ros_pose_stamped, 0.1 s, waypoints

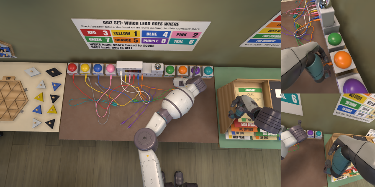R 661 -142 341, -18 24 -95, 84 -47 -27, 10, tips 24 37 133, 26 80 135, 9 54 92. L 917 36 45, 39 -35 -85, 5 -91 40, 0, tips 23 -45 133, 28 -72 136, 9 -56 78. Base. Camera 544 339 1236, 22 0 -98, 2 -100 1
right_pose: {position: {x: 0.6609, y: -0.1417, z: 0.3410}, orientation: {x: -0.858, y: -0.491, z: 0.019, w: 0.149}}
right_gripper: {position: 0.0098}
right_thumb: {thumb_x: 0.0243, thumb_y: 0.0369, thumb_z: 0.1332}
right_index: {index_x: 0.0259, index_y: 0.0802, index_z: 0.1352}
right_middle: {middle_x: 0.0088, middle_y: 0.0540, middle_z: 0.0925}
left_pose: {position: {x: 0.9168, y: 0.0361, z: 0.0453}, orientation: {x: 0.960, y: 0.065, z: 0.189, w: 0.197}}
left_gripper: {position: 0.0000}
left_thumb: {thumb_x: 0.0227, thumb_y: -0.0450, thumb_z: 0.1332}
left_index: {index_x: 0.0278, index_y: -0.0719, index_z: 0.1363}
left_middle: {middle_x: 0.0089, middle_y: -0.0557, middle_z: 0.0784}
base: {forward: 0.0000, left: 0.0000, turn_left: 0.000}

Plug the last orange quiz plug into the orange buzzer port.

right_pose: {position: {x: 0.6610, y: -0.1419, z: 0.3412}, orientation: {x: -0.859, y: -0.489, z: 0.023, w: 0.150}}
right_gripper: {position: 0.0106}
right_thumb: {thumb_x: 0.0244, thumb_y: 0.0368, thumb_z: 0.1332}
right_index: {index_x: 0.0259, index_y: 0.0800, index_z: 0.1346}
right_middle: {middle_x: 0.0088, middle_y: 0.0546, middle_z: 0.0920}
left_pose: {position: {x: 0.9128, y: 0.0381, z: 0.0503}, orientation: {x: 0.960, y: 0.065, z: 0.189, w: 0.197}}
left_gripper: {position: 0.0046}
left_thumb: {thumb_x: 0.0237, thumb_y: -0.0399, thumb_z: 0.1332}
left_index: {index_x: 0.0278, index_y: -0.0779, index_z: 0.1363}
left_middle: {middle_x: 0.0089, middle_y: -0.0560, middle_z: 0.0788}
base: {forward: -0.0001, left: 0.0001, turn_left: 0.000}
